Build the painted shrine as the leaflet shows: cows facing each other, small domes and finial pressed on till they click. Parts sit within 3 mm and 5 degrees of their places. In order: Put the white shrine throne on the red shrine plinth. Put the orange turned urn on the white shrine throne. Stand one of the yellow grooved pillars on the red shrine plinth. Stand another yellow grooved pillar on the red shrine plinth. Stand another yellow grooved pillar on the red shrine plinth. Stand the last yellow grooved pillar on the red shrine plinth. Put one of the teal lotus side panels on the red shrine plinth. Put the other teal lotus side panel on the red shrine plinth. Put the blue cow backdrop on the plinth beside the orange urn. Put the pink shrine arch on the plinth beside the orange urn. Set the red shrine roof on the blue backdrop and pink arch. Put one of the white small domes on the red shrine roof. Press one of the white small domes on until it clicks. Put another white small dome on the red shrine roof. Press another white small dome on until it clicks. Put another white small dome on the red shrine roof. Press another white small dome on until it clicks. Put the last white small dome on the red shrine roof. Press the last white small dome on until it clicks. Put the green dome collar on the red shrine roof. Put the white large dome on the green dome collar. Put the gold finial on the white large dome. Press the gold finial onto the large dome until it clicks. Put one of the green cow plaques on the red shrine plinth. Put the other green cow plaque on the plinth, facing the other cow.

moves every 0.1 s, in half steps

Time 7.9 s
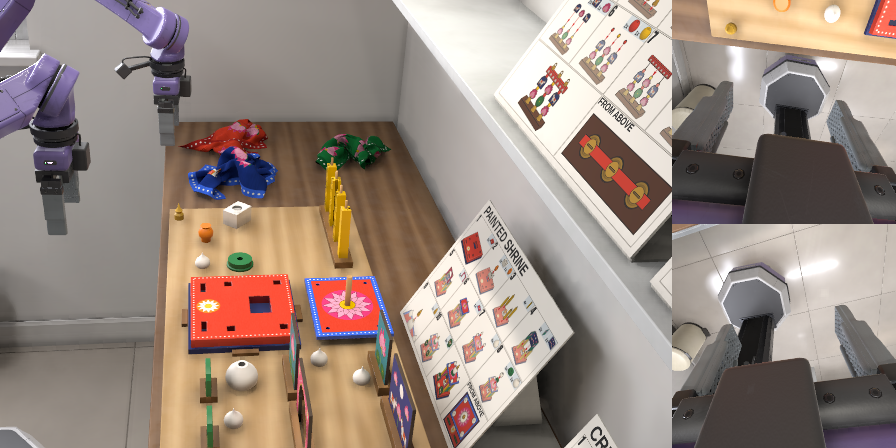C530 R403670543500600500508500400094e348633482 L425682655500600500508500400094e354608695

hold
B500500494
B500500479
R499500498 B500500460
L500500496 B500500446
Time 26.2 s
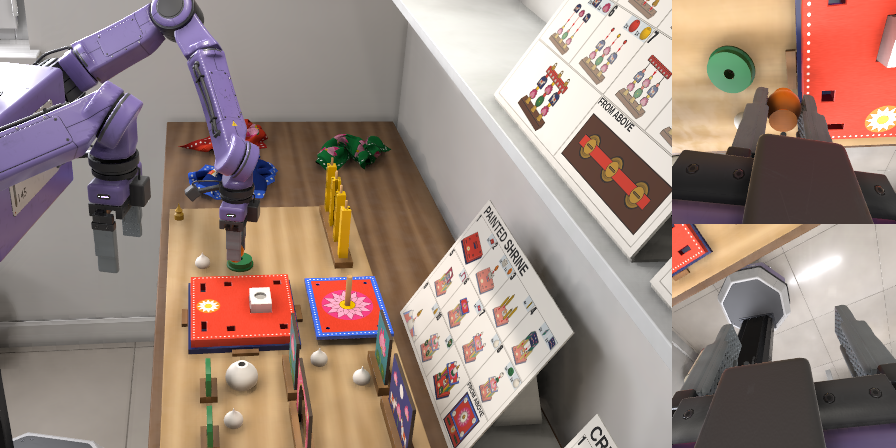C530 R430670519500600500488500401094e364633470 L464732618499600500489500401031e428626673

L567482367e534536395
L562486375e527542400
L555492389e520542408
L543502415e514540430
L528510441
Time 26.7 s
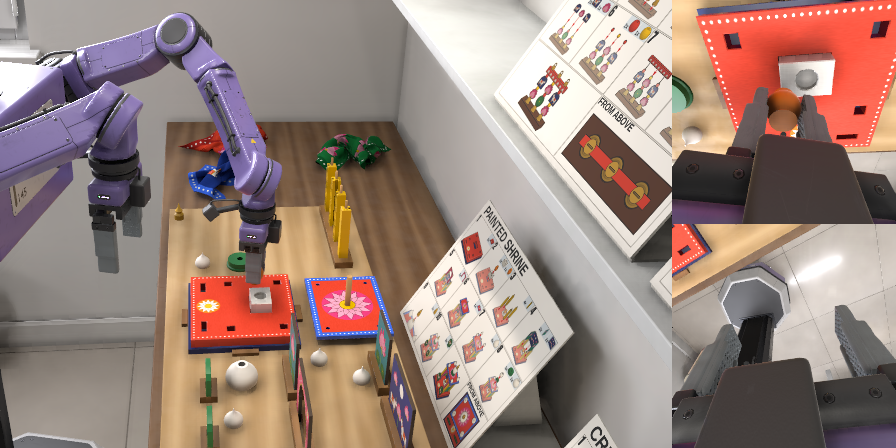C530 R430670519500600500488500401094e364633470 L476730595499600500489500401031e434633655

L516512468
hold
hold
hold
hold
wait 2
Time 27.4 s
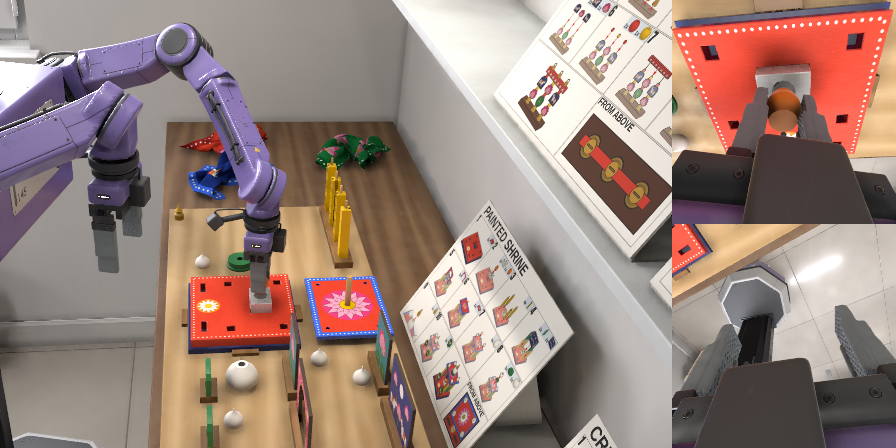C530 R430670519500600500488500401094e364633470 L478731591500600500489500401031e434636651

L503498501
hold
hold
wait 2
L500506500
L500510500
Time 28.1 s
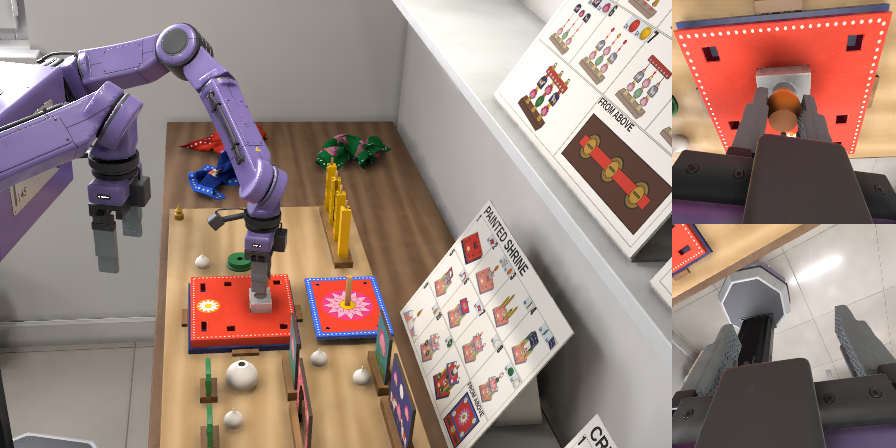C530 R430670519500600500488500401094e364633470 L478731591500600500489500401031e435636651

L500516500
L500518500
L500518500
L500516500
L500512500
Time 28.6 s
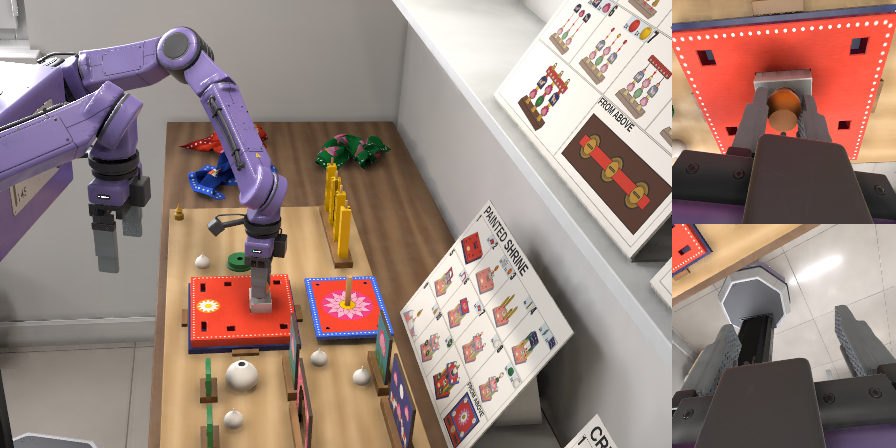C530 R430670519500600500488500401094e364633470 L478734591500600500489500401031e435638650

hold
hold
hold
L500502500500500500515
hold
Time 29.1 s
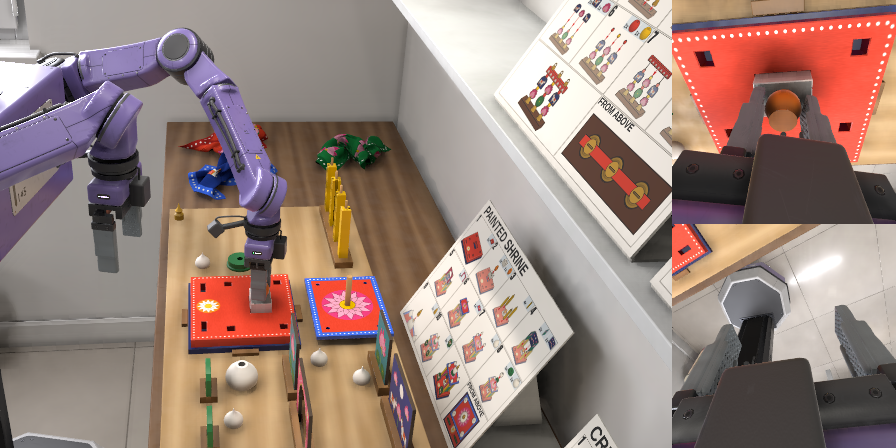C530 R430670519500600500488500401094e364633470 L478735591500600500489500401037e435638650

hold
hold
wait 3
L500476500
L502450504
L508416514
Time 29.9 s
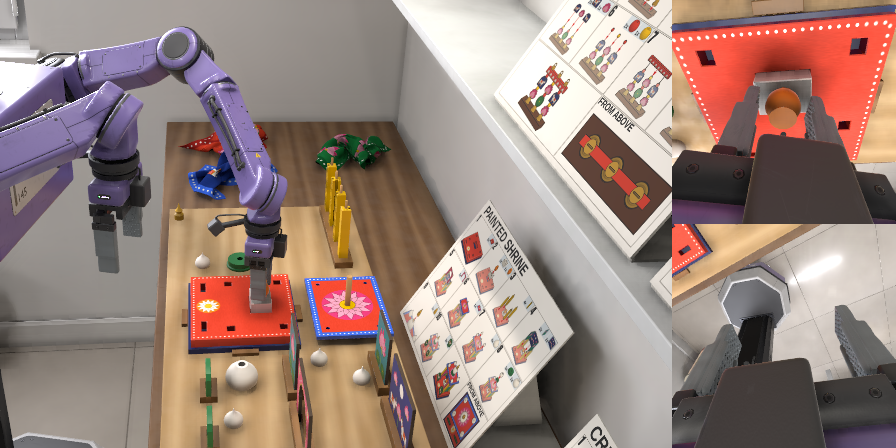C530 R430670519500600500488500401094e364633470 L478733591500600500489500401046e435637650

L516398530500498500500e483452541
L532402560500494500500e486460557
L547420589500490500500
L562444613500488500500
L567460623500486500500
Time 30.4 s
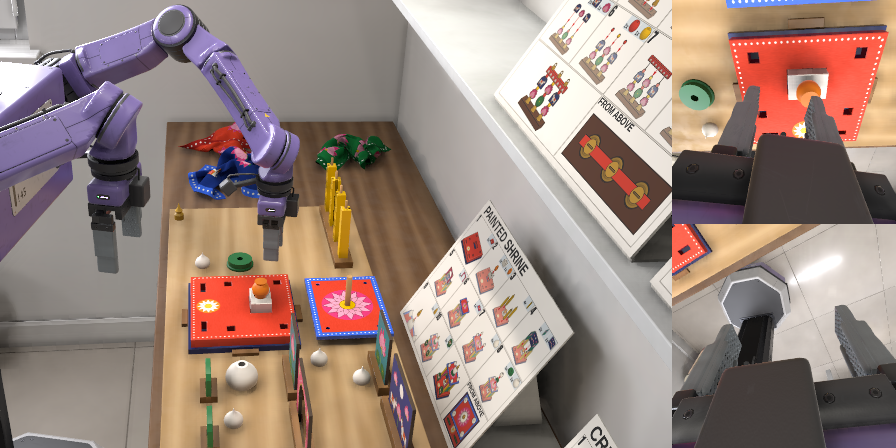C530 R430670519500600500488500401094e364633470 L484716602500600499493499400046e432629660

L571470628501486502500e496504568
L569472629501486502500e498510563
L570474631503486501500e500518557
L570476631502486499500
L570476631502486499500
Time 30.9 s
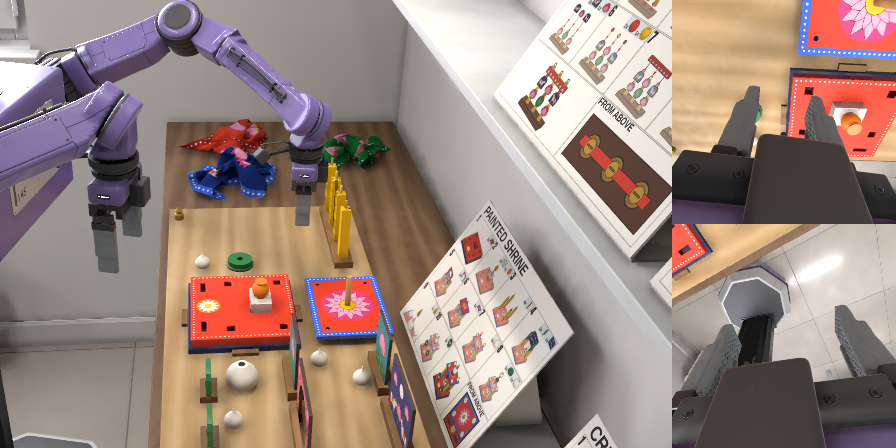C530 R430670519500600500488500401094e364633470 L498711627500600499502499400046e431631672

L570476631502486499500
L570474631500486500500
L569476629500486500500
L565482620500488500500
L558490605502490499500
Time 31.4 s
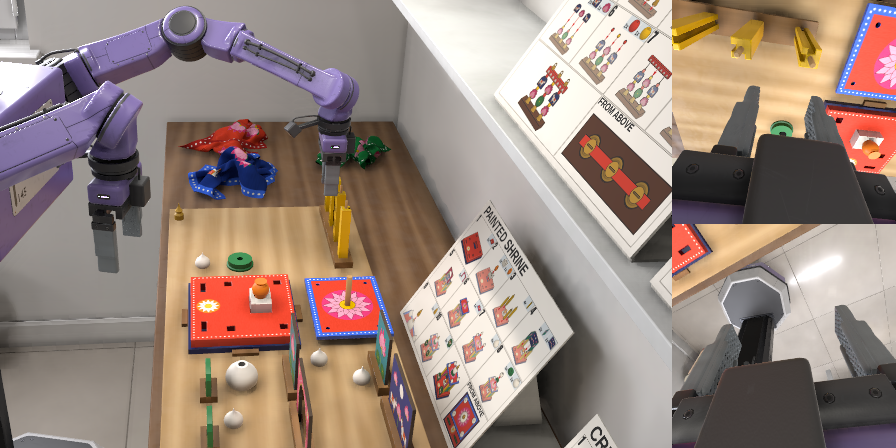C530 R430670519500600500488500401094e364633470 L511706652500600499511499401046e432636677

L542504580502492499500
L528514551
L514514527
hold
hold
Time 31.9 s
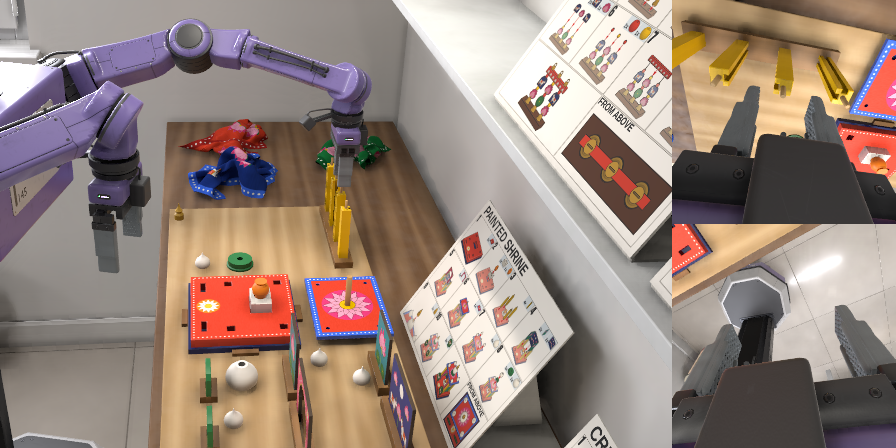C530 R430670519500600500488500401094e364633470 L516707662500600500515500401046e434641676

hold
hold
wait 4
L499518498500500500492
L499538498e504518505
L499556498e505528506
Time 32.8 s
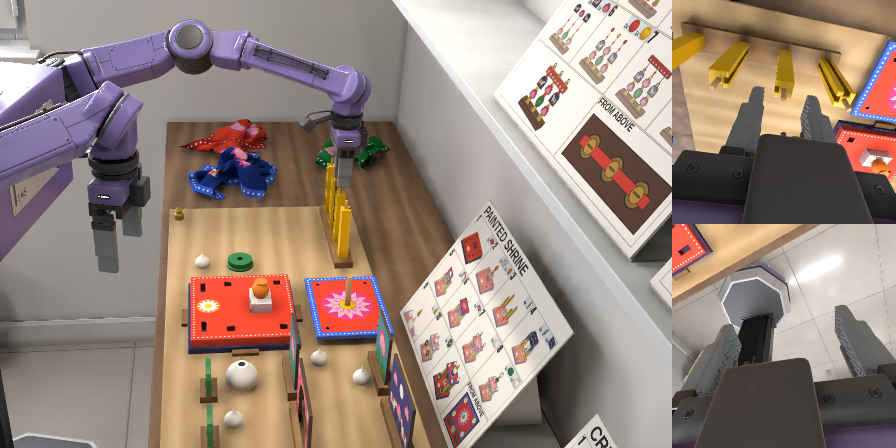C530 R430670519500600500488500401094e364633470 L516709662500600500515500401038e435642676

L500562500
L500556500
L500544500
L500528500
L500514500
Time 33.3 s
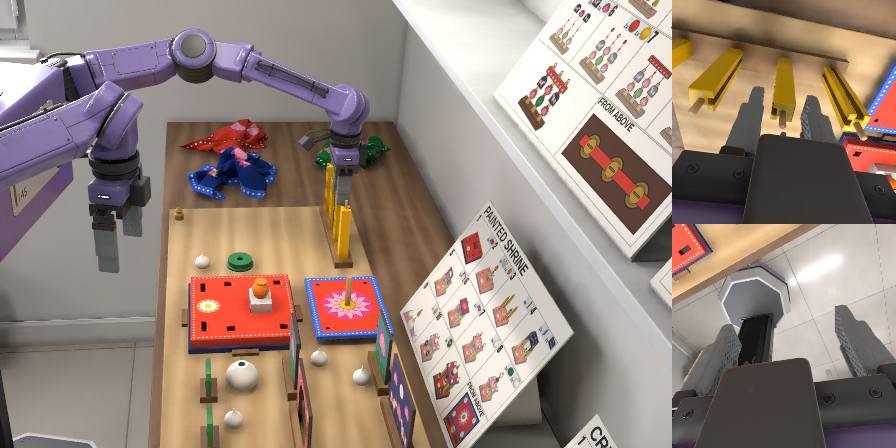C530 R430670519500600500488500401094e364633470 L516719662500600500515500401038e436647677

hold
hold
hold
hold
L500500500500500500462
hold
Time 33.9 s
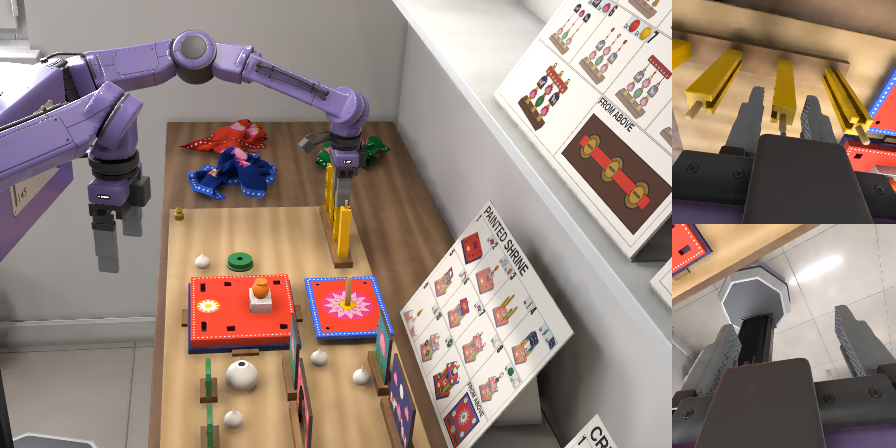C530 R430670519500600500488500401094e364633470 L516720662500600500515500401033e436647677

hold
hold
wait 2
L500476500
L500450500
L500422500
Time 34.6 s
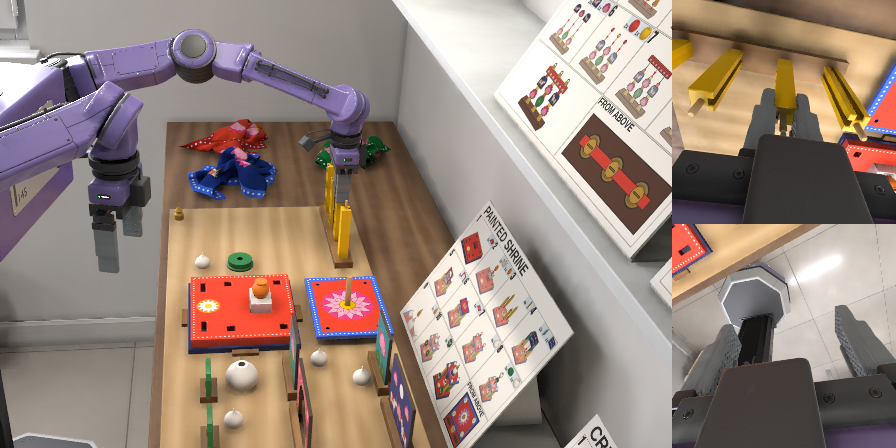C530 R430670519500600500488500401094e364633470 L517718662500600500515500401019e435646677

L497408499
L497400499
L497398499
L500396500
L499396498
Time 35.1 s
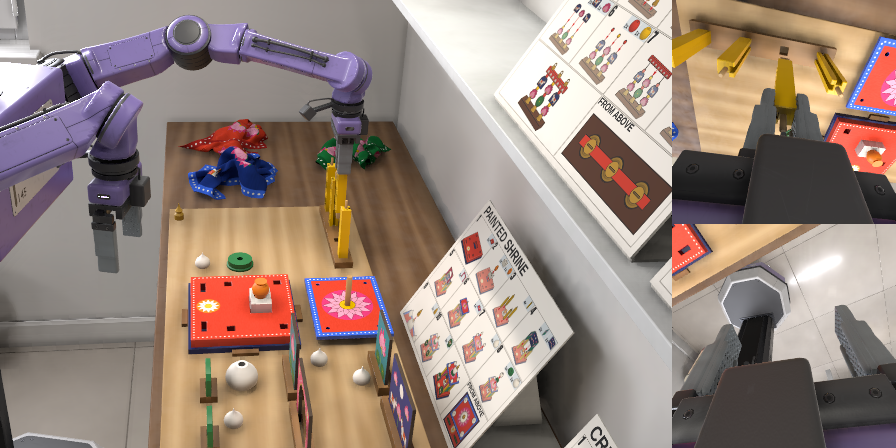C530 R430670519500600500488500401094e364633470 L516699662500600500515500401019e434639676

L497398488
L491402471
L481428438
L471458408e488464483
L464496380e488468483
